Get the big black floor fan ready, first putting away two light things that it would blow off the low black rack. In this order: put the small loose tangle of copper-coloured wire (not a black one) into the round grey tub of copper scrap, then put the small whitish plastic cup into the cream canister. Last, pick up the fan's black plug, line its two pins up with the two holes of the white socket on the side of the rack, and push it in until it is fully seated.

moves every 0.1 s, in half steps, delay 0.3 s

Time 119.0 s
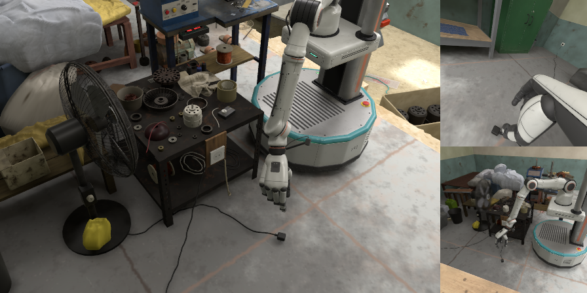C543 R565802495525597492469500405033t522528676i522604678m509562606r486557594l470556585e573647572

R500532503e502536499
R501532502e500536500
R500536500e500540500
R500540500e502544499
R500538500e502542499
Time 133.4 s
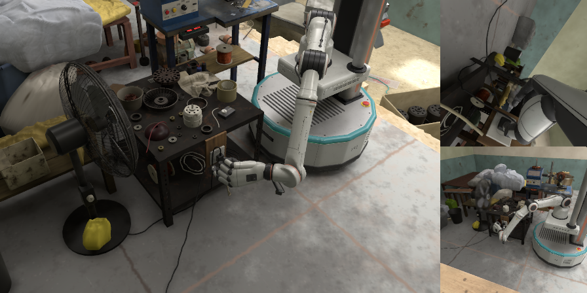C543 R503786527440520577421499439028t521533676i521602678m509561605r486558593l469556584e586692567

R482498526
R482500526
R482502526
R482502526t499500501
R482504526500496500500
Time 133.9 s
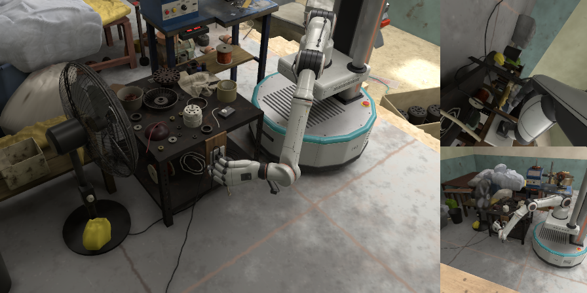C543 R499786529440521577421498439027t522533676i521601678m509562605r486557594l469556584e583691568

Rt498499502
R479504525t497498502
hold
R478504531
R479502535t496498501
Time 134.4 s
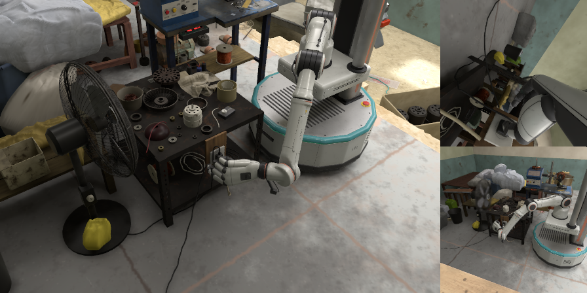C543 R499785529441521578420498440026t523534676i521601678m509562605r486557594l469556584e583691568

R479504532
R478504531t494496501
Rt494495501
Rt494494501
Rt493493501
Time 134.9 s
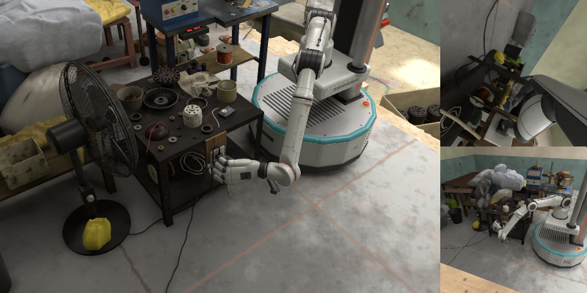C543 R499785530442522578419498441024t524536677i521601678m509562605r486557594l469556584e583691568

R484504522
R493502510t492492501
R507500493t492492501
R521496475t492492501
R539492455t497496500
R546492444t504503500
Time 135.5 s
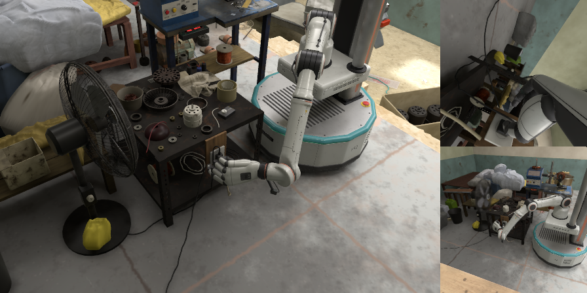C543 R499786529441521578420498440028t519532677i521601678m509562605r486557594l469556584e584692568

R545492443t506505499
R540492449
R529492462
R517496475
R504496492
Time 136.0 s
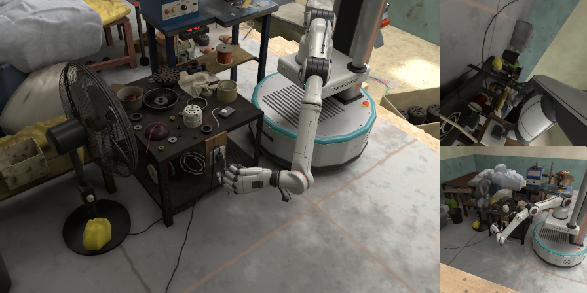C543 R509784516439521577421498438028t520532677i521601678m509562605r486557594l469556584e590698566

hold
hold
R500498500
hold
hold
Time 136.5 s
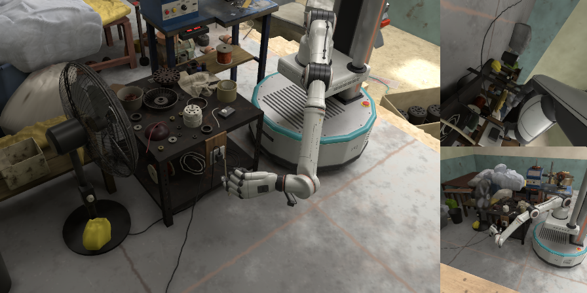C543 R513784512439521577421498438027t521533676i521601678m509562605r486557594l469556584e593704566

hold
hold
hold
hold
hold
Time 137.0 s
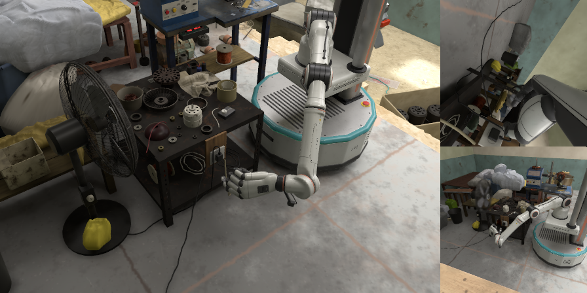C543 R513784512439521577421498438027t521533676i521601678m509562605r486557594l469556584e593705566

hold
hold
hold
hold
hold
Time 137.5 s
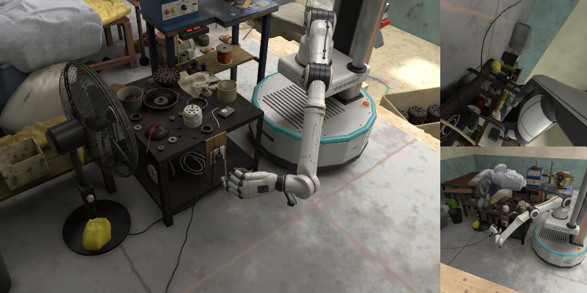C543 R513784512439521577421498438027t521533676i521601678m509562605r486557594l469556584e593705566

done
